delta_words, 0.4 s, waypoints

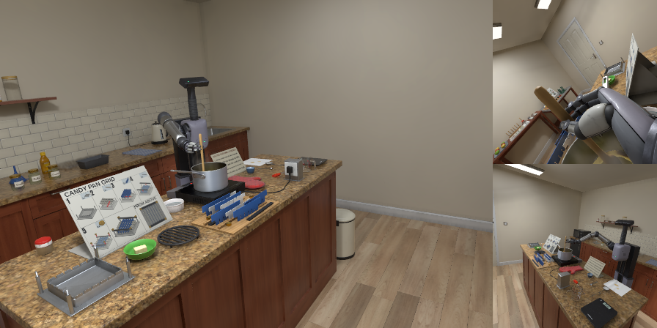R -279 362 1791, 91 5 -41, -41 4 -91, 10, tips 13 24 105, 21 46 105, 4 47 105, -9 37 46. Base. Camera 657, -2 26 97, 100 8 0

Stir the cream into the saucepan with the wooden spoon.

R right 80 away 15 tipaway 0 close 10t503528489i495486493m500488494r500500500 B500500500
